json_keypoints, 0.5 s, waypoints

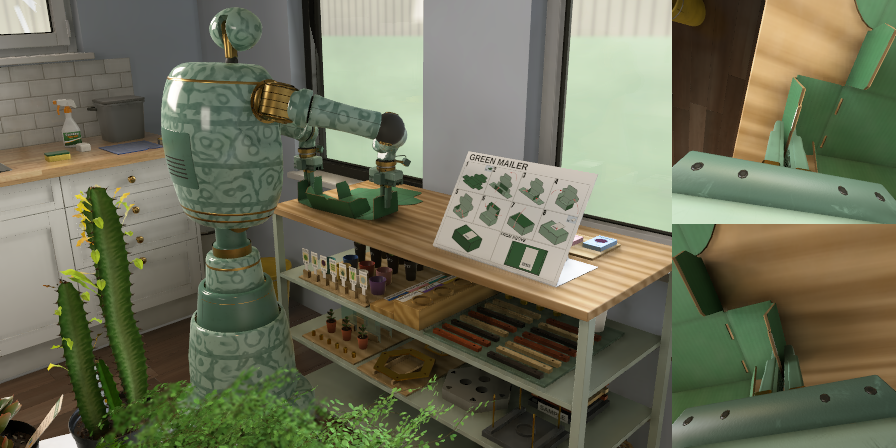R 479 -218 53, -1 2 -100, 10 -99 -2, 4. L 439 151 51, 0 -3 -100, 10 -99 3, 4. Base. Camera -993 -1754 677, 60 74 -31, 77 -64 -4
{"right": {"points": [480.0, -220.7, 173.0, 477.6, -206.3, 53.3, 480.0, -230.2, 52.7]}, "left": {"points": [439.7, 155.0, 171.0, 440.5, 139.1, 51.5, 438.1, 162.7, 50.7]}, "base": [0.0, 0.0, 0.000]}

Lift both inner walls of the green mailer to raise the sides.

{"right": {"points": [480.5, -218.0, 172.1, 478.5, -209.0, 52.0, 480.4, -229.2, 52.2]}, "left": {"points": [439.5, 152.6, 170.6, 439.7, 142.1, 50.7, 437.7, 162.0, 50.6]}}
